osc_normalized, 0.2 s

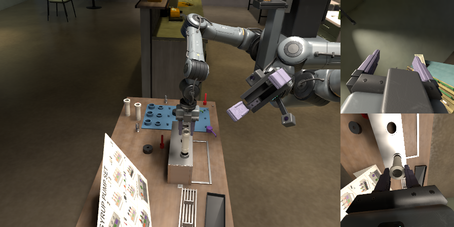R 432 54 1035, 0 -1 -100, -98 21 0, 39. L 434 585 1490, 64 74 22, 55 -25 -80, 94. Base. Camera 671 1030 1748, -14 -84 -53, -99 15 3

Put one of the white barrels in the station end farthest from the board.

[0.000, 0.000, -0.014, 0.000, 0.000, 0.000, 0.30, 0.000, 0.000, 0.000, 0.000, 0.000, 0.000, -1.00, 0.000, 0.000, 0.000]
